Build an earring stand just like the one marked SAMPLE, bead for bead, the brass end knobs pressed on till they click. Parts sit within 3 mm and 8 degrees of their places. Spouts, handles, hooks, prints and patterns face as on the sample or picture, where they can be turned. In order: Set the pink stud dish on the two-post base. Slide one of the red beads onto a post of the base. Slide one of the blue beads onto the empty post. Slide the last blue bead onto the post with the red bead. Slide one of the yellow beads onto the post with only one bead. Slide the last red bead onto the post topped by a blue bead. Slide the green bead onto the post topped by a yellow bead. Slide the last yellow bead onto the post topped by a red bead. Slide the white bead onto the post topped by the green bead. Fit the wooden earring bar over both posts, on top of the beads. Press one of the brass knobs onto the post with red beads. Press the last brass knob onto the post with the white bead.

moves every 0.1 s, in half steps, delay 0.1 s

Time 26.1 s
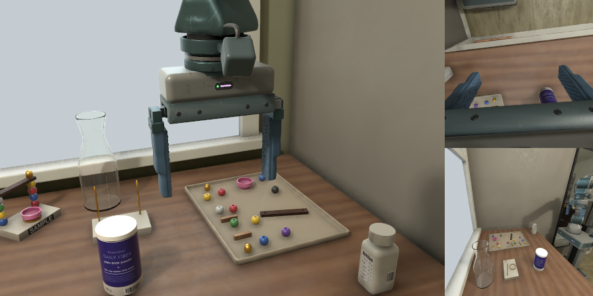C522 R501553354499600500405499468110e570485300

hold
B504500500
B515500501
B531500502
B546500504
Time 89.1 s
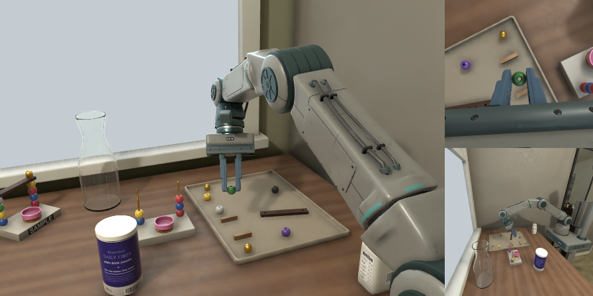C522 R505609464499586448400500502020e533536414

R469484496500536500500
R466488497500538500500
R468490498500538500500
R466490497500538500500
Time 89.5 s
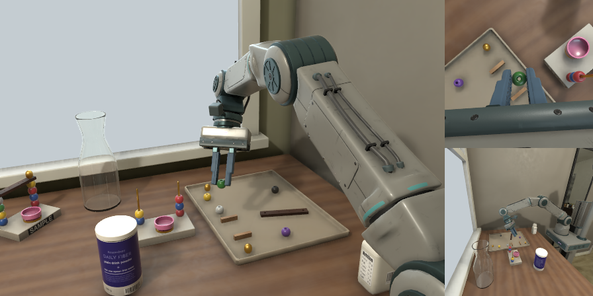C522 R499606463486586450404500527020e534533412

R466490497500540500500
R468488498500540500500
R469490499500538500500e493474478
R468490501502538501500e491474477
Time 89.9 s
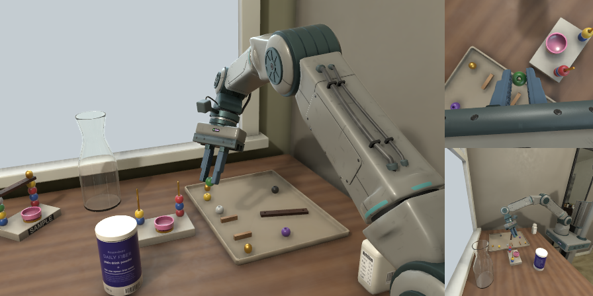C522 R492604462473585455415501552020e534528409

R468490498503538499500e495472475
R468488498501540498500e497472476
R468490498500540500500
R467494500500538500500
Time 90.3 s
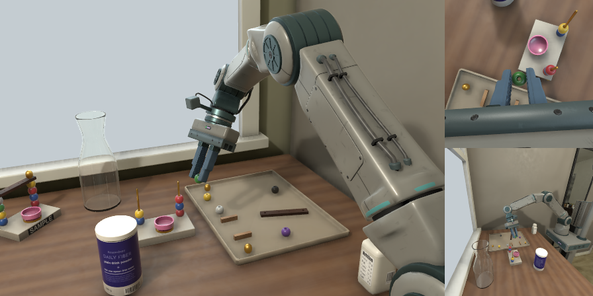C522 R486602462462586465432501574020e533523404

R468498501500538500500
R467500500500538500500
R468500498502538501500
R468500498502538501500
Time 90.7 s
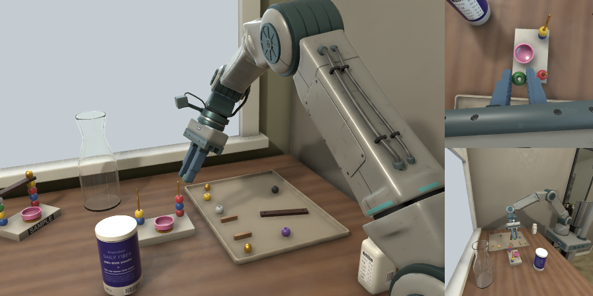C522 R479601462454586476454501589020e531518400

R468500498500540500500
R467500500501540498500
R468500501501538498500
R469500499500538500500
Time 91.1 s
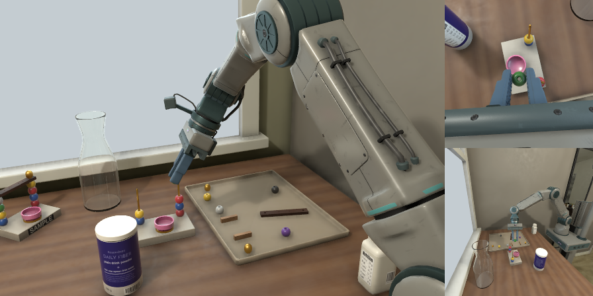C522 R472601462449586490481500598020e529514394

R469502499500538500500
R469500499502538501500
R469500499503538499500
R471500500501540498500
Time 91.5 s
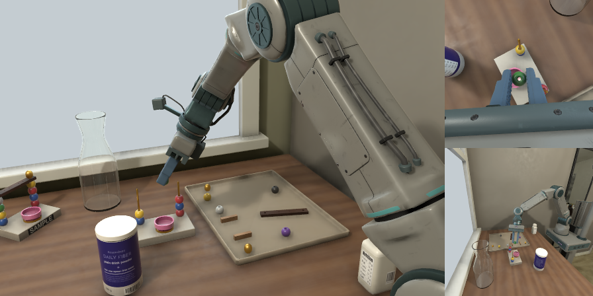C522 R466602461448585504508500600020e526511388

R469500499500540500500
R469500499500538500500
R471500500500538500500
R471500500501538498500
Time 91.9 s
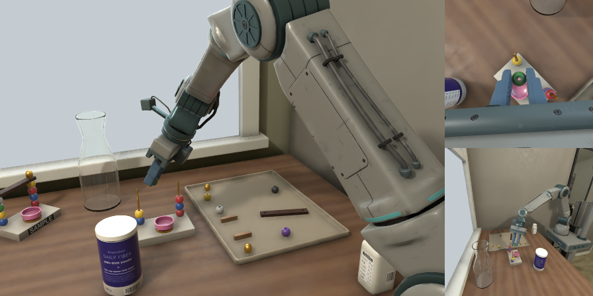C522 R460602461451586517534501594020e521509382

R474502500501536498500
R479500498502530501500
R486500500502522501500
R493498500500512500500
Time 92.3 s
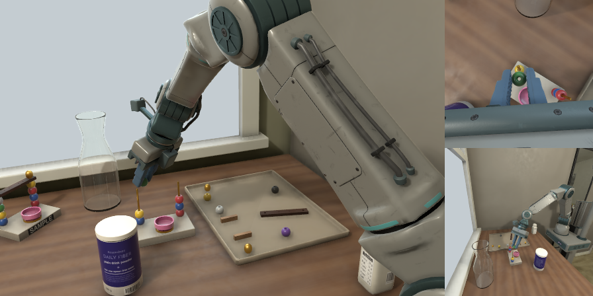C522 R455602461456586527554501584020e515510376

hold
hold
hold
R492504504
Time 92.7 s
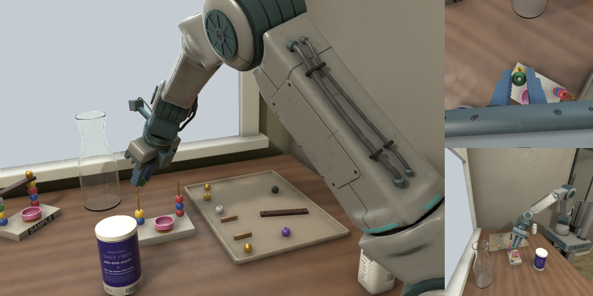C522 R454602461458586529558501581020e513510374

R486510510501502498500
R481512514
R485512512
R490512508502500501500
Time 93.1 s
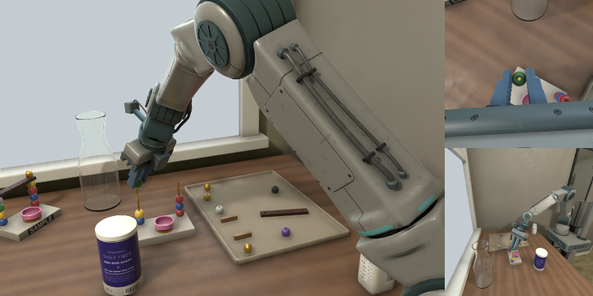C522 R451604463459586530559500581020e511513375

R498520503
R500528500
R503536499
R501546498
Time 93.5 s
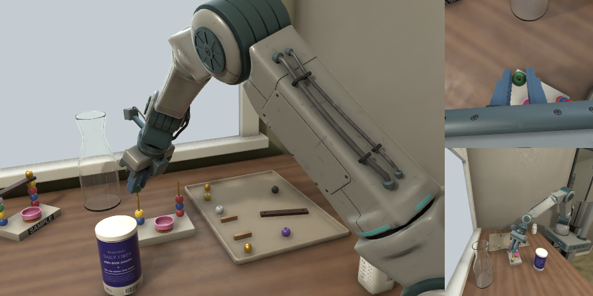C522 R450608464459586531559499581020e510515377

R500554500
R500548500
R500534500
R501516498
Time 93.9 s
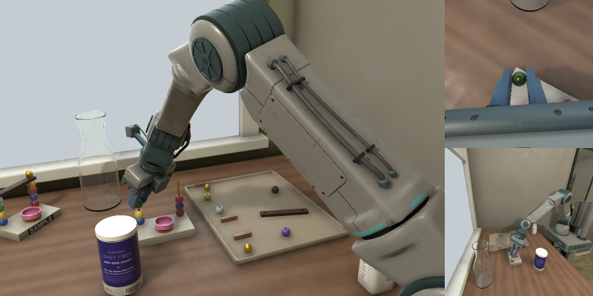C522 R450618464459586531559500581020e508518381

hold
hold
R500500500500500500511
R500496500
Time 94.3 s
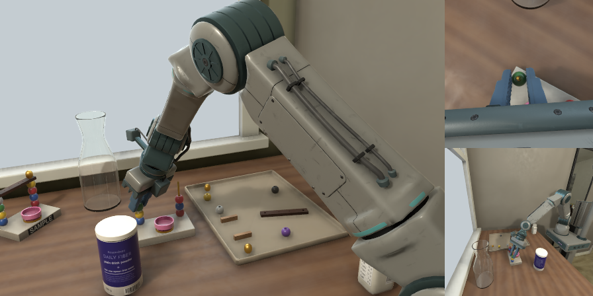C522 R450619463458586531559500581020e508519382

R500478500
R502454501
R506430506500498500500
R513422513
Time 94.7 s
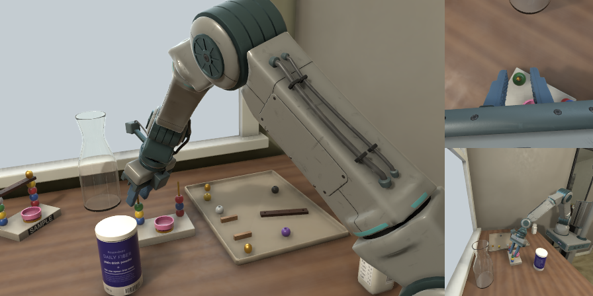C522 R451613463458586531559500581031e509517380

R531434530500494500500
R550458548500490500500
R570480565498488499500
R578496574497486501500
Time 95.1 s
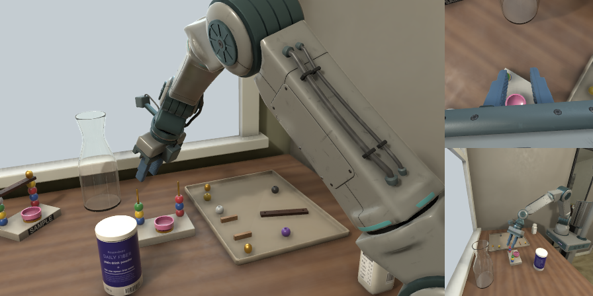C522 R456602469457586529555499583031e514513380

R581508577499484502500
R581518577499484502500
R576540570500486500500e530542568
R567560561500488500500
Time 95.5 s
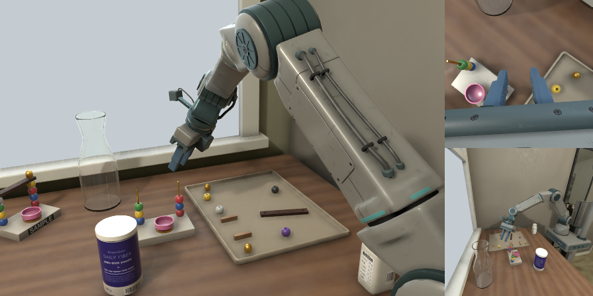C522 R474604486454586523545500589031e522518394

R558574553500490500500
R550570548500490500500
R539556535500492500500
R527538525
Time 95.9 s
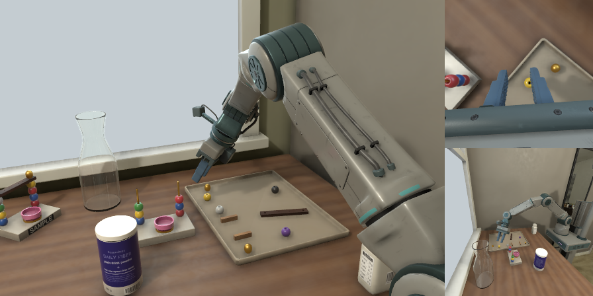C522 R486618497453586519538500592031e528528406

R513520513
hold
hold
hold
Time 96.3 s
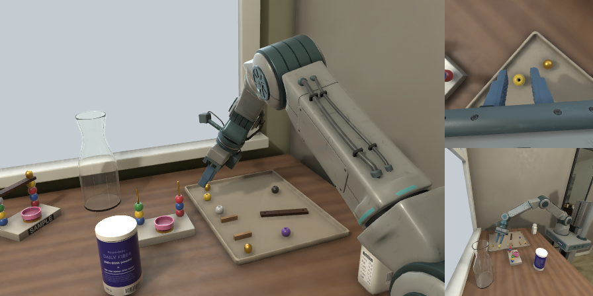C522 R488622500452586519538500593031e530533411

R499512497
R499526497500498500500
R499540497
R501542498
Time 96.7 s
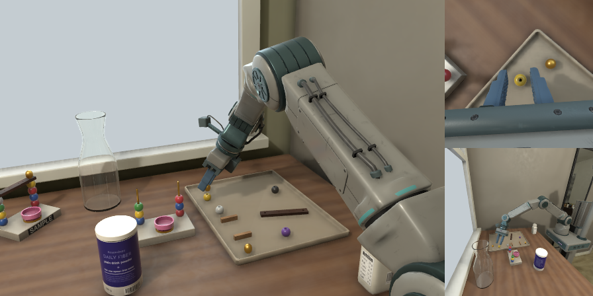C522 R488625499452586519537500593031e529534411

R501538498
R499530497
R500516500502500501500
hold
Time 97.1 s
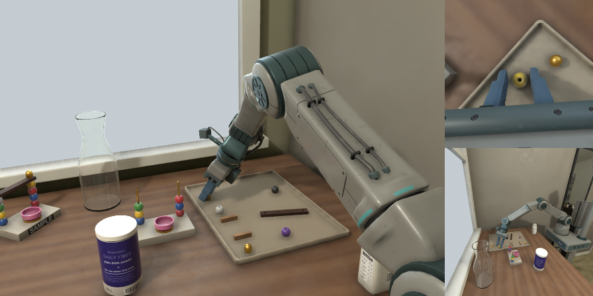C522 R488632499452586519537500593031e529537413

R500500500
hold
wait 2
R500500500500500500486
hold
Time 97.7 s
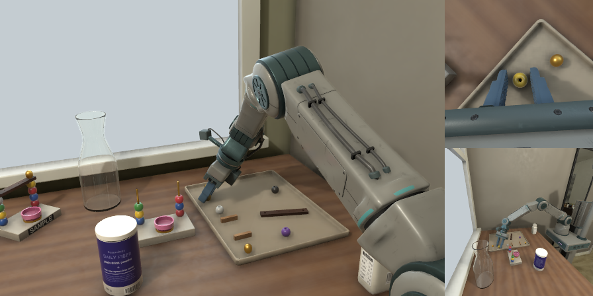C522 R488632499452586519537500593031e530538413

hold
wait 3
R500488500
R500468500
R500438500
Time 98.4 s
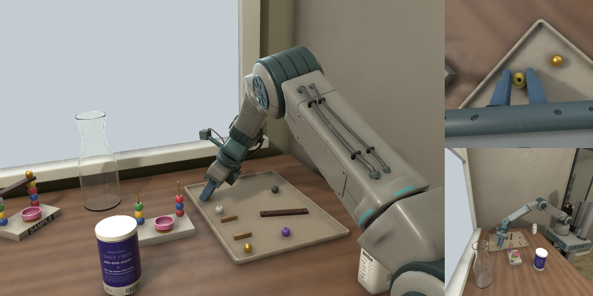C522 R488632499452586519537500593020e530537413

R499412497
R494400487500504500500
R488404468500508500500
R476420441500514500500
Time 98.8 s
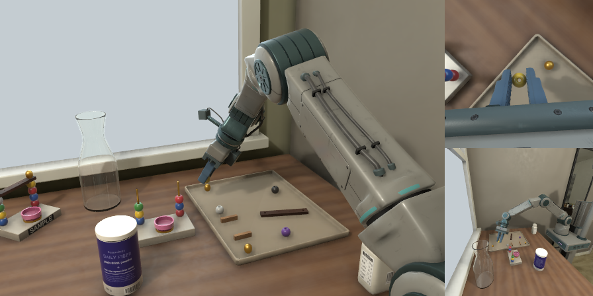C522 R487616498452585520538500593020e530529408

R468438419498520499500
R464460406498524499500
R465478405500524500500
R470490418500520500500
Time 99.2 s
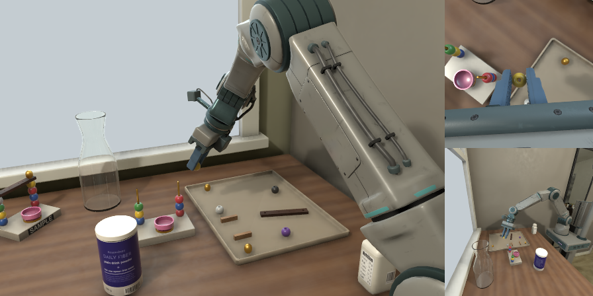C522 R483604486454586524547500588020e527513392

R478496440498514499500
R485502464498508499500
hold
R499500497
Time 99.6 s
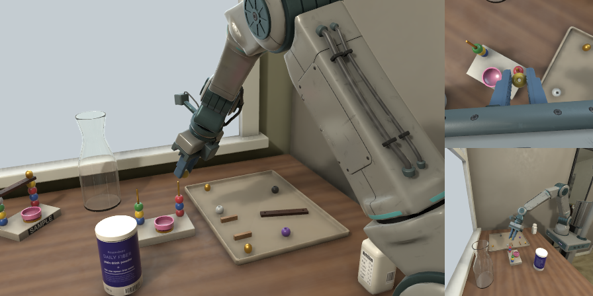C522 R477602471458586530558500581020e525506381

hold
hold
R491504506
R484508513501500498500
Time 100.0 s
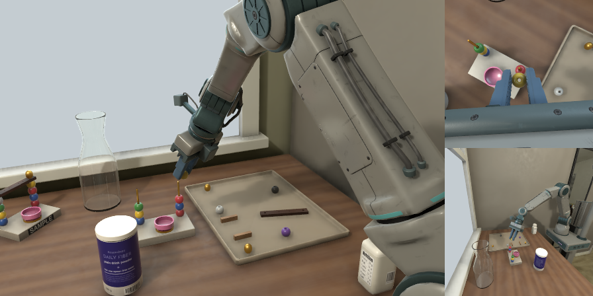C522 R477602470458586530559500581020e525506380

R479510517
R481510514
R490514508502500501500
R496522502
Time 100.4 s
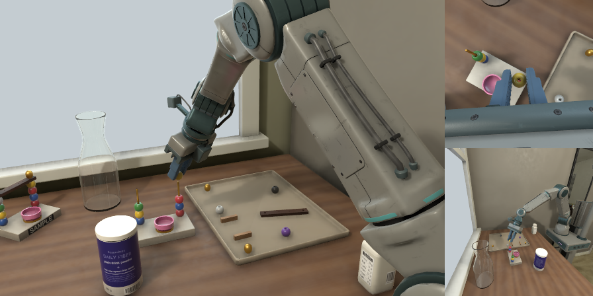C522 R473604473459586530559500581020e522509382

R502532501e492514509
R502540501e490516512
R500542500e495516516
R501534498
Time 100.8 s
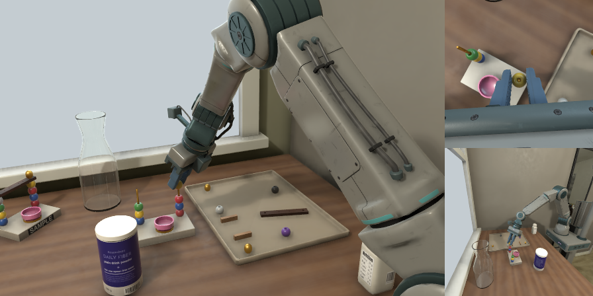C522 R472611473459586531559499581020e520512385

R501520498
hold
hold
hold
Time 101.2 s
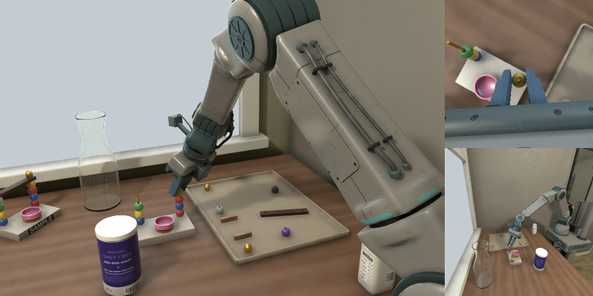C522 R473615473459586531559499581020e520514387

R500498500500500500511
R500494500
R500478500
R502458501
R511442505
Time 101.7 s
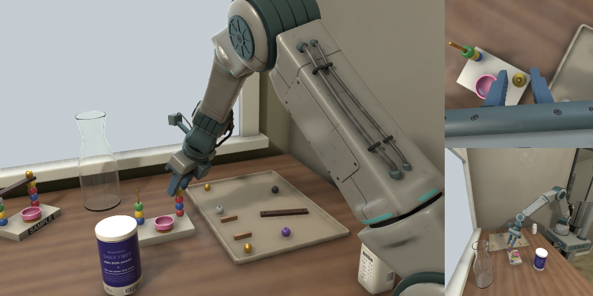C522 R473613473459586531559500581031e520513386

R523438508
R542460516500502500500
R557490523
R569532526497502501500
